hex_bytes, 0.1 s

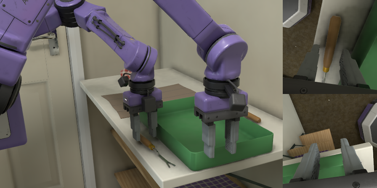R 146 337 648, 0 100 0, -96 0 -29, 39. L -12 393 864, 0 100 0, 90 0 43, 38. Base. Camera 426, -2 31 95, 100 5 0

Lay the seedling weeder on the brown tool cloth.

80080080080080080095C7FB7FD81E800800800987800800800
